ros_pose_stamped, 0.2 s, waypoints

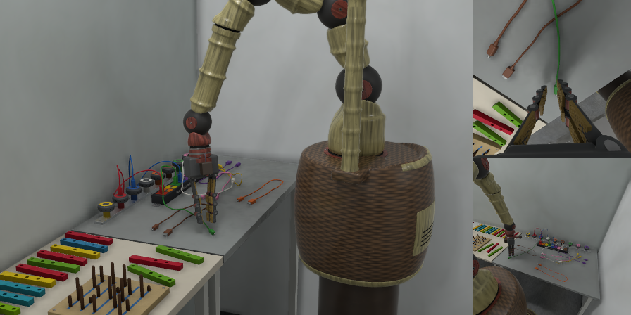R 386 261 49, -15 9 -98, -52 -85 0, 23. Base. Camera -620 1695 734, 51 -81 -28, -85 -53 0
pose: {position: {x: 0.3857, y: 0.2608, z: 0.0490}, orientation: {x: -0.959, y: 0.270, z: 0.083, w: 0.026}}
gripper: {position: 0.0228}
base: {forward: 0.0000, left: 0.0000, turn_left: 0.000}

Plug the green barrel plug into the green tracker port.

pose: {position: {x: 0.3838, y: 0.2587, z: 0.0488}, orientation: {x: -0.958, y: 0.274, z: 0.083, w: 0.025}}
base: {forward: 0.0001, left: -0.0001, turn_left: 0.000}
